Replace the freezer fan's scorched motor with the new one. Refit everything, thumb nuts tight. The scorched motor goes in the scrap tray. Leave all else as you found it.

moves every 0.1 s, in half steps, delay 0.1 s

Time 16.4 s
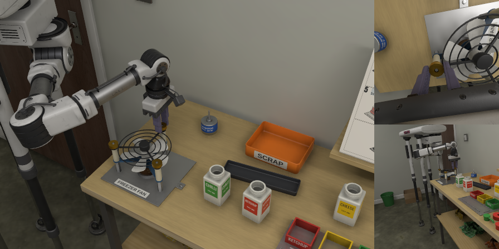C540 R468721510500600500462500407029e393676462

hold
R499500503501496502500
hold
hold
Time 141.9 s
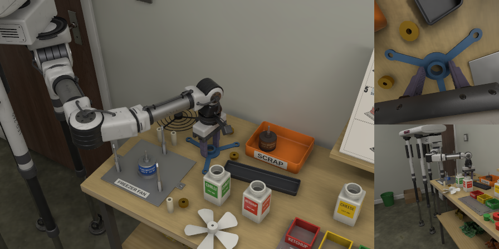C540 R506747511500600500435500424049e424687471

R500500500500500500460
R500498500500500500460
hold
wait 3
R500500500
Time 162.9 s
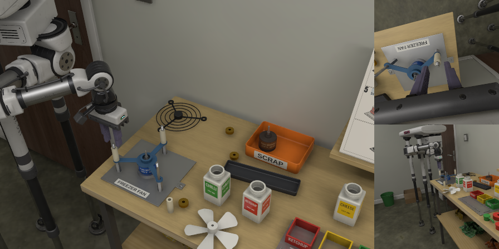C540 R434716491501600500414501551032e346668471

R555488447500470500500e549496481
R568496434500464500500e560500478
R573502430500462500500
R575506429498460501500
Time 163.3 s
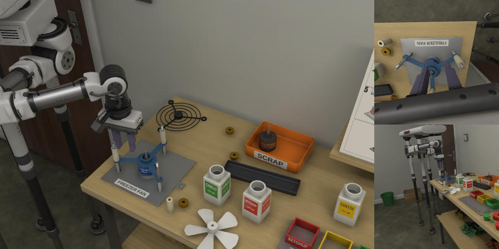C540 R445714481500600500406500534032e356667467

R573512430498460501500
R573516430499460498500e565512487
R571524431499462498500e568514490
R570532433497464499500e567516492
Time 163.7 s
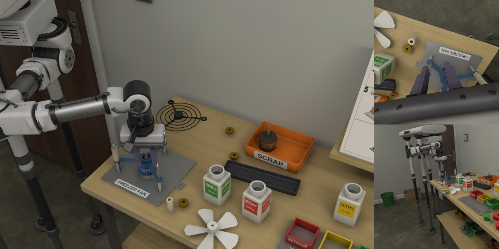C540 R463716464500600501400500501032e372670463

R561550442497468499500e557526495
R548562453497474499500e543530497
R528560471499484498500
R512550488499492498500
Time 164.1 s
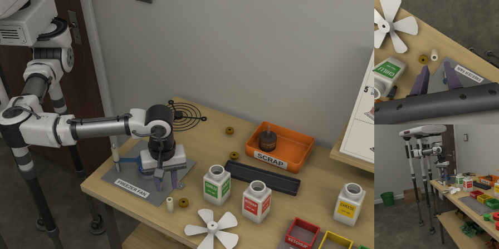C540 R474725453500600501402500480032e385675462

R503530496
hold
hold
hold
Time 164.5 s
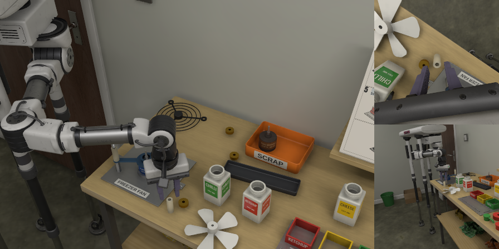C540 R476732452501600500403501477032e386679462

R498524501
R498544501
R501546502
R500536500498500501500e504510500
R500520500
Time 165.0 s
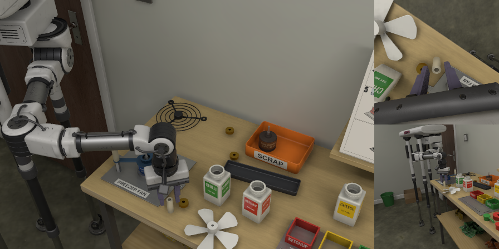C540 R476739452501600500403501477032e386683462

R500504500
hold
R500500500500500500494
hold
hold
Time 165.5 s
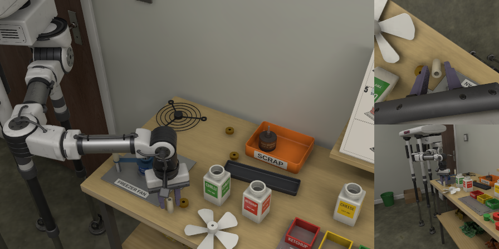C540 R476742452500600500403500477032e386683462

hold
R500500500500500500494
hold
R500500500500500500494
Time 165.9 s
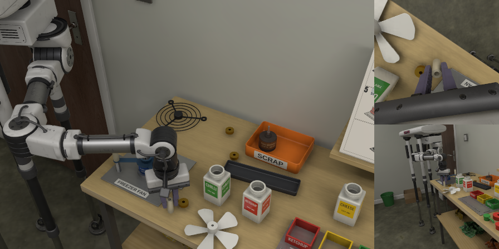C540 R476742452500600500403500477020e386683462

hold
R500500500500500500494
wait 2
R500478500500502500500
R499454503500504500500
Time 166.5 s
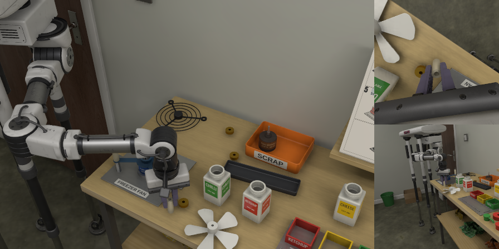C540 R476741452500600500403500477017e386683462

R494434512500514500500
R489422523500528500500e489456501
R486416535502542499500e487454502
R481418544502550499500e484454503
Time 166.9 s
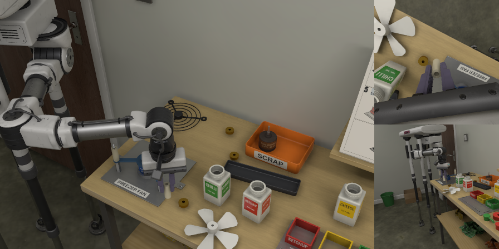C540 R475728454500600499401500488017e384677462

R480422547500554500500
R480424547501556502500
R481432544503554501500
R483444539502546499500e490462507
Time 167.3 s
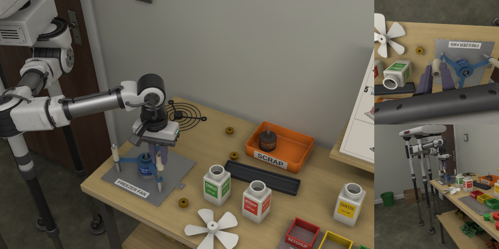C540 R470709466500600499406501533017e381667462

R489468527500532500500e489472505
R492492517500520500500e495488503
hold
hold
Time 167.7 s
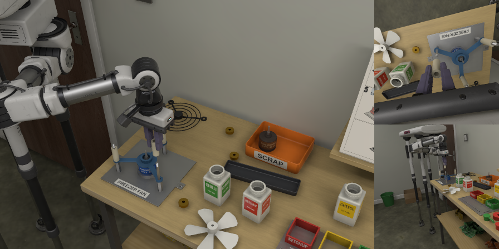C540 R467703471501600499414501552017e379661464

hold
R500500500500500500500
R500502500
R500516500
R500530500
R500534500
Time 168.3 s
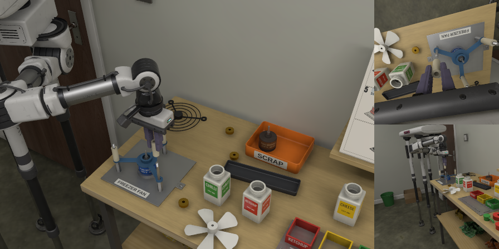C540 R467705471501600500415501552017e378662463

R500530500
R500524500
R500518500
R500510500
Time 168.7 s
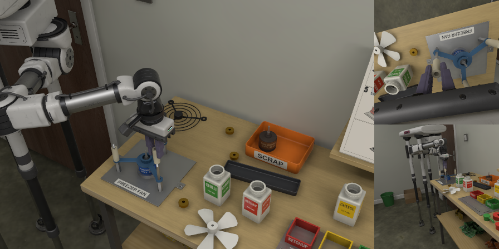C540 R467711471500600500415501552017e378666463

hold
hold
R500524500e500504500
R500548500e499518498
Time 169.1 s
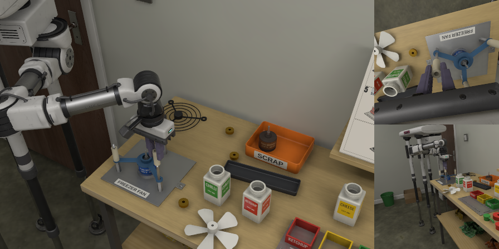C540 R467713471501600500415501552017e378667463

R500560500e496526497
R500558500
R500546500
R500532500500500500515
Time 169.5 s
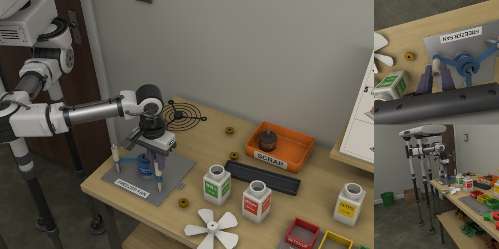C540 R468724471500600500415501553017e377672462

R500516500
hold
hold
hold
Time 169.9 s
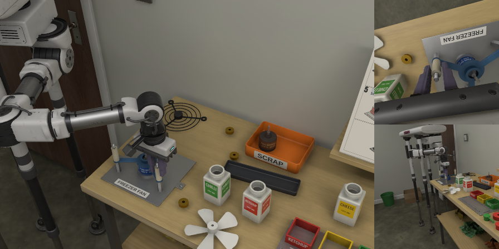C540 R468729471500600500415501553030e377674462

hold
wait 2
R500474500
R499448498
R501438497e504466503
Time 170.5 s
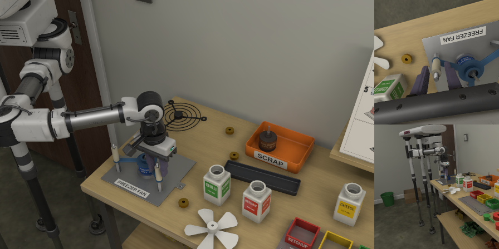C540 R468727471500600500415500553032e377673462

R508444494501502502509e512466503
R525464477e525478501
R543488455500504500500e538492500
R559508439500506500500
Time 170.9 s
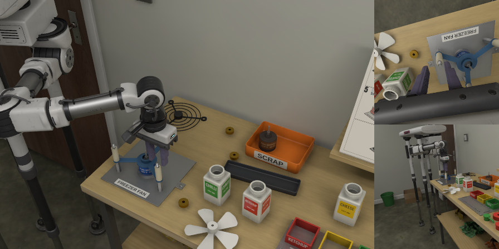C540 R470715469500600500415500553036e380667462

R569522432500506500500
R572532428499506498500
R571536426497506499500e577516508
R571538426497506499500e579512513
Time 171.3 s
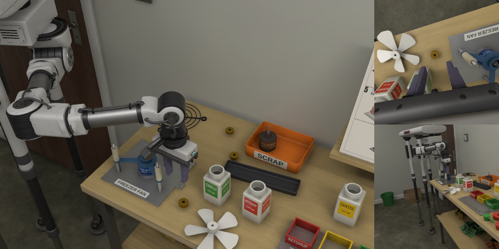C540 R484719454500600501418500557041e394670463

R570540429497504499500
R567548431497504499500
R559552439498504501500
R541552456498504501500
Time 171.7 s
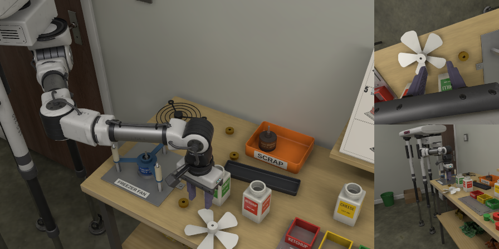C540 R499728439500600501420500560041e413674467

R522548476
R508530489
hold
R500500500499500498500
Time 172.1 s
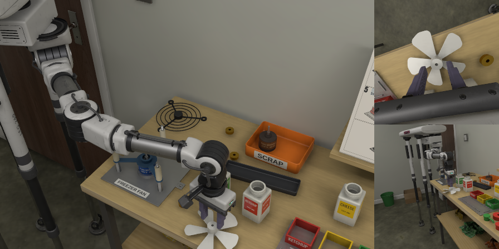C540 R505737433500600501421499562041e423679471

hold
hold
R501518502
R501532502
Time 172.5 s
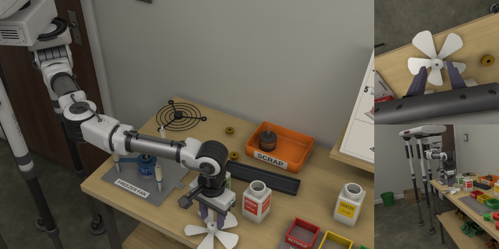C540 R505737433500600500421500562041e423679470

R501536502e498514501
R500528500e498506501
R500516500
hold
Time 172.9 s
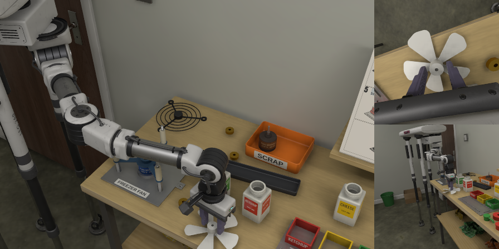C540 R505744433500600500421500562041e423682470

hold
R500500500500500500460
hold
hold
hold
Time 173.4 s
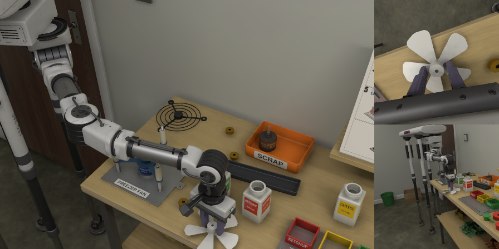C540 R505744433500600500421500562033e423682470

hold
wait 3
R500472500
R500444500
R500420500
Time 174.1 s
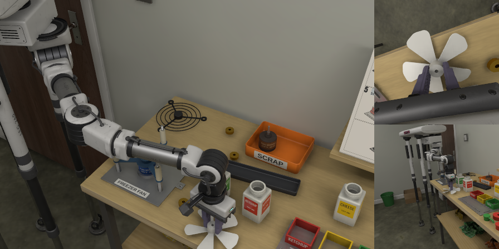C540 R505743433500600500421500562027e423682470

R500408500
R500408500e507450506
R497416504e503452505
R483434521500498500500
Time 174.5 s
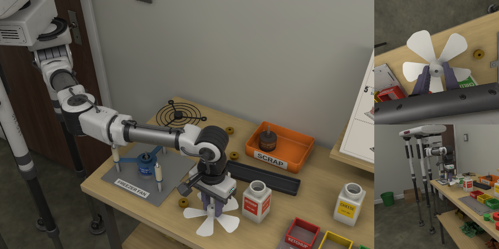C540 R505726433501600500421500562027e423672471

R466452540
R449470560500496500500
R436482575e409488472
R431490584503496501500e412490478
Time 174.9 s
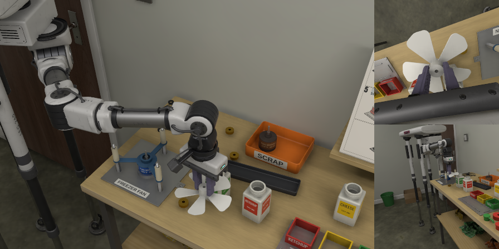C540 R500713439501600499420501561027e412667467

R430492586503496501500e417492484
R429492584503496501500e422496489
R429492584503496501500e426496493
R432492585503496501500e432494497
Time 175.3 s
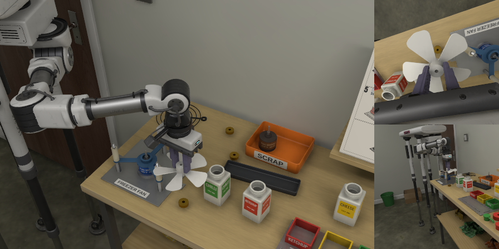C540 R483710459501600499418501558027e394665463

R432494585503496501500e437498499
R430496586503496501500e441496501
R431498584503496501500
R438502576503496501500
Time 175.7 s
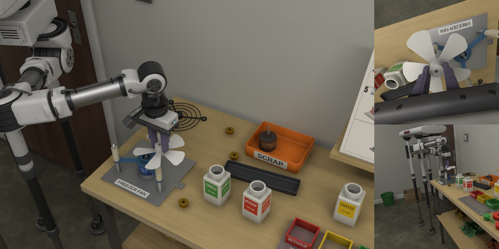C540 R468709477500600499417501555027e380663463

R448510562
R468524540502498499500
R487536519e487512500
R496546506
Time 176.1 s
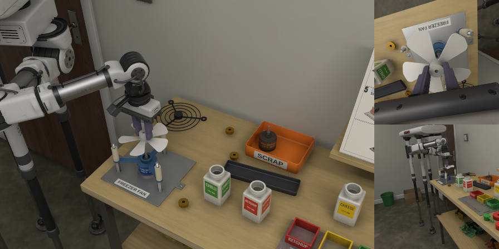C540 R457711490501600500415501553027e371665464

R498548501
R500530500
R500510500
hold
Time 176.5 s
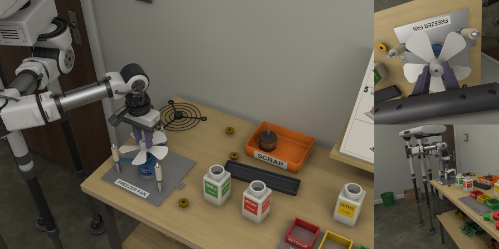C540 R457720491500600500415500553027e371669463

hold
R501506502
R503514501
R502516499498498501500
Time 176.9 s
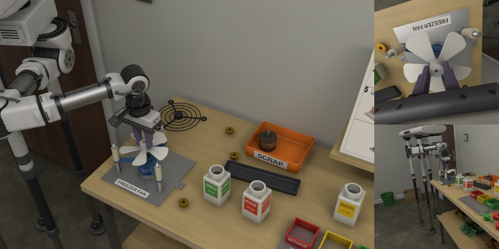C540 R457721491501600500415500553027e371669463

R500514500
R500512500500500500500
hold
R500508500
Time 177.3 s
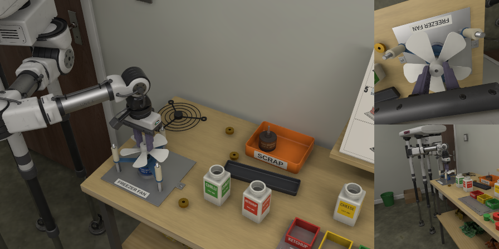C540 R457723491500600499415501553027e371670463

hold
R500510500
R500518500
R500530500
R500536500
R500538500
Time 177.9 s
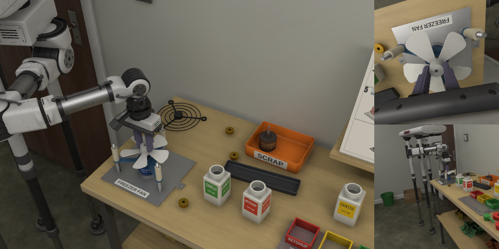C540 R457724491501600499415501553027e371672463

R500538500e500510500
R500536500
R500530500
hold
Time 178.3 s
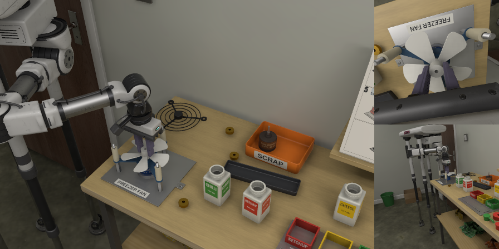C540 R457728491501600499415501553027e371673463

R500526500
hold
R500524500
R500514500
R500504500501500502514
R500502500
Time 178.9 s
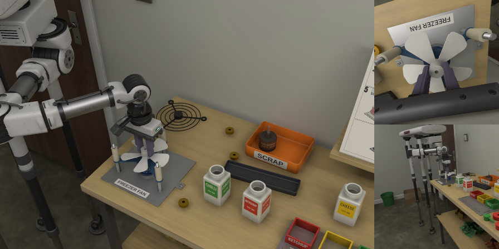C540 R457728491501600499415501553027e371673463

hold
hold
hold
R500502500
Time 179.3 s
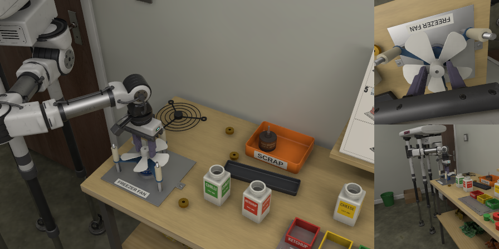C540 R457728491500600500415500553040e371673463

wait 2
R500476500
R502450504502498499503
R506434517500492500500
R513436536500486500500e529462502
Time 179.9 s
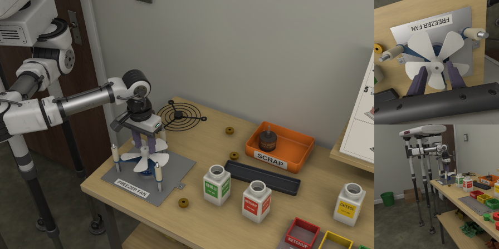C540 R457723491500600500415500552041e371671463

R522456565500476500500e548468499
R529482588500466500500e571480500
R533506597500462500500e584496500
R533520597500462500500e590502504
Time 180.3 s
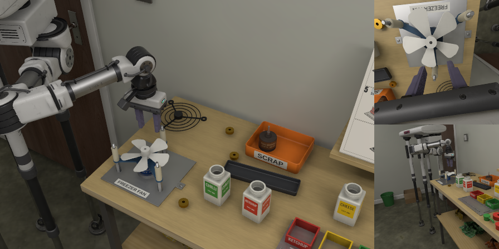C540 R461713504500600500407501537043e381664463

R532530595500464500500e592506507
R530534596502464499500e595510515
R531538594502464499500
R531540594500464500500
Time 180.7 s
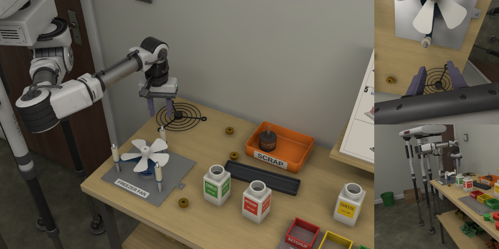C540 R468719526500600500400500509043e402665464

R530542592500464500500
R529546590500466500500e595518537
R527552585502468499500e586518541
R524554575502470499500
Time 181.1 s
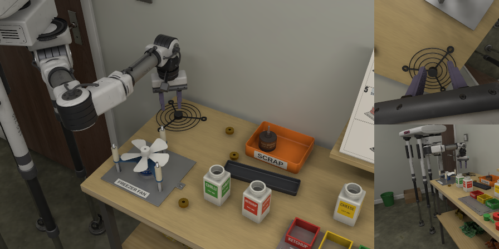C540 R474727543500600500401500485043e424670471

R516552552500480500500
R508546527500490500500
R502528510
hold
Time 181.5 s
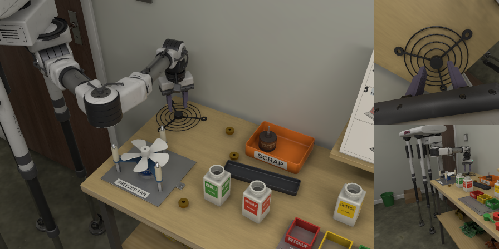C540 R478739557500600499405499468043e436675478

hold
hold
R500514500
R500528500
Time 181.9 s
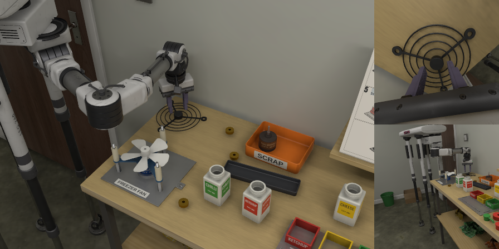C540 R479741558500600500406500467043e436676478

R499530498
R500524500
R500514500
hold
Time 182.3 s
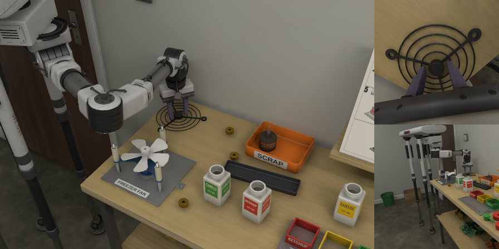C540 R478747558500600500406500467043e436679478

hold
R500500500499500498460
R500500500499500498460
R500500500500500500460
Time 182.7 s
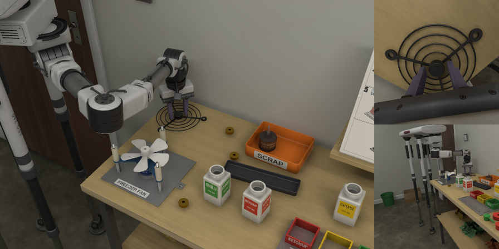C540 R479747558501600500406500467043e436680478

hold
hold
R500500500500500500468
hold
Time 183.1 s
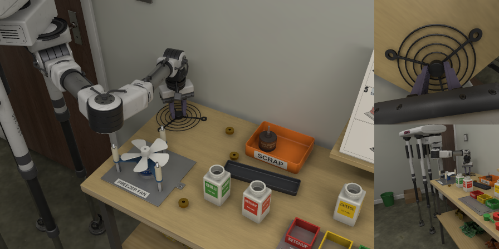C540 R479747558500600500406500467030e436680478

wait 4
R499472498
R498440496500502500500e495466498
R497414488500504500500e486452493
R493402477500508500500e471444485
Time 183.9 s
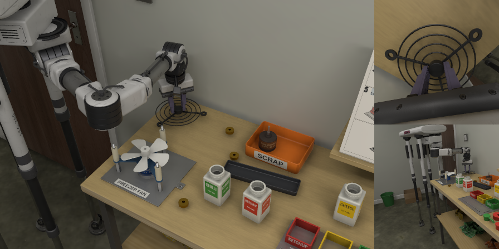C540 R478741557501600500405500468030e436676478

R488402461500516500500
R482408444500522500500
R476424427501528502500
R471442412501534502500e410476465
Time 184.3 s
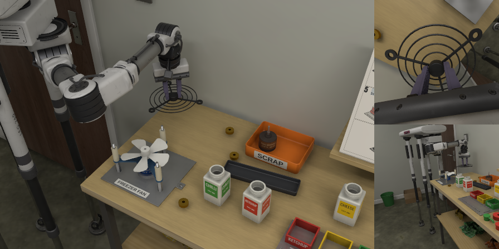C540 R475718547501600500402501481030e426666473

R467460403500536500500e397482465
R465474399500538500500e395492470
R466484396500540500500e395504475
R466492395500540500500e397506483
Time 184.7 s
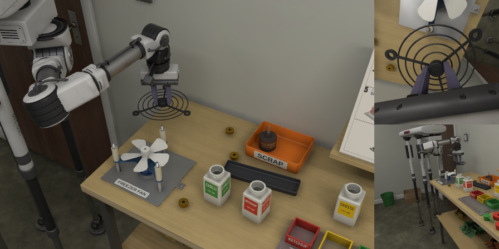C540 R469710529501600500400501505030e404662466

R466496395498540501500e402506489
R466500395498540501500e407506495
R466506401500540500500e416510500
R469512411500536500500e428512503
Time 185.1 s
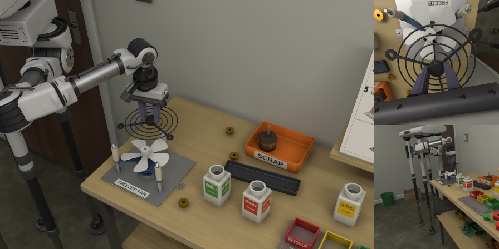C540 R461710503501600500408501539030e382664463

R479520437498524501500e453510503
R488524466498512501500
R496516486
R500506496500502500500
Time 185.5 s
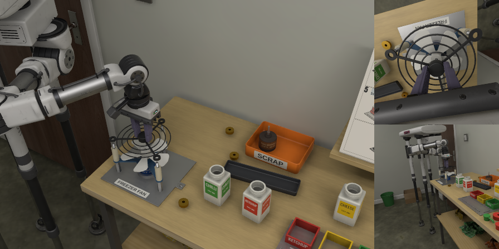C540 R456714491500600500415501553030e371667463

hold
hold
R501508502
R499518503
